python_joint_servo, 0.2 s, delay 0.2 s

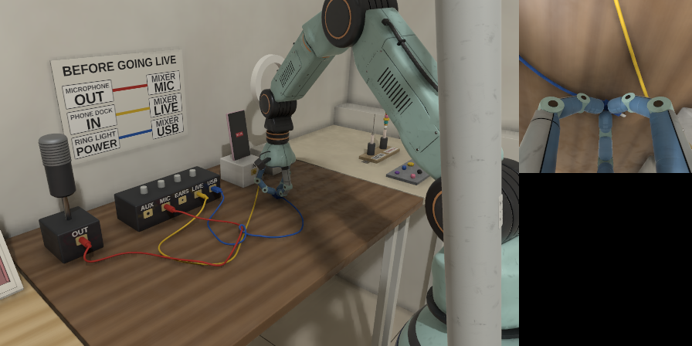R joints 17 31 91 4 48 -1, 492 -162 17, -1 0 -100, 95 -33 -1, 8, tips 0 -12 133, 11 6 133, -10 6 132. Torso joints 157. Base. Camera -166 620 493, 63 -68 -38, -73 -68 0
arm.servo_j([0.305, 0.542, 1.593, 0.074, 0.829, -0.018])
arm.gripper.move(0.008)
arm.move_thumb(0.000, -0.012, 0.133)
arm.move_index(0.011, 0.006, 0.133)
arm.move_middle(-0.010, 0.006, 0.132)
torso.move(0.157)
base.move(0.000, 0.000, 0.000)

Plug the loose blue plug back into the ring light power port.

arm.servo_j([0.304, 0.547, 1.594, 0.074, 0.824, -0.018])
arm.move_middle(-0.010, 0.006, 0.133)
